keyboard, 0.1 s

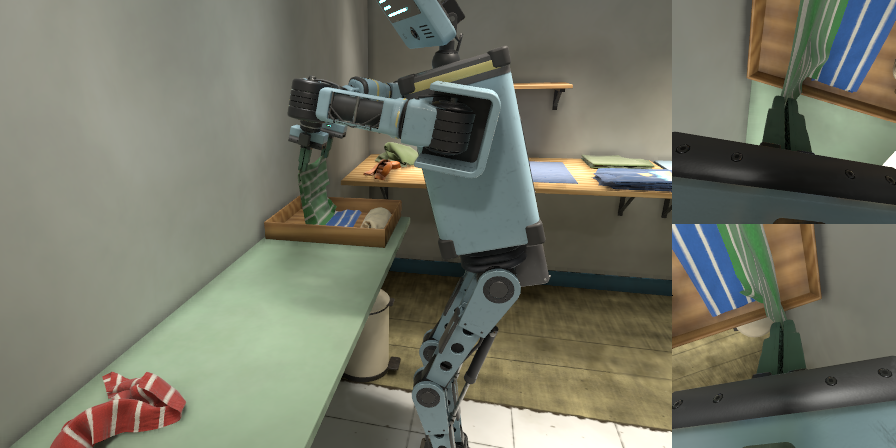R -50 314 1716, -24 97 6, -93 -25 28, 2. L -114 313 1492, -24 97 7, 93 24 -29, 2. Base. Camera 548, -1 32 95, 100 3 0

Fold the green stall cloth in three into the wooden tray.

R> a8 f3 w2 j1 L> a8 f3 w2 j1
